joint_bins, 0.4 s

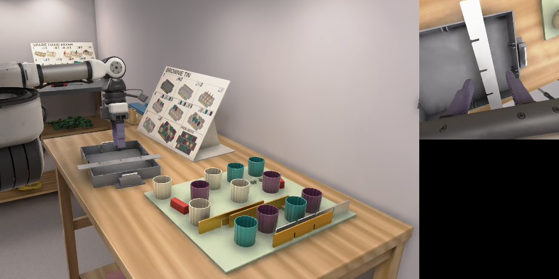R joints -101 100 87 98 68 93 9, 561 361 97, -3 -20 -98, -12 -97 20, 56. Torso joints 577. Base. Camera 218 -647 467, 53 79 -32, 84 -55 3

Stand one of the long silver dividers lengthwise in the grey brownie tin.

146 113 128 76 93 159 151 151 128 128 128 128
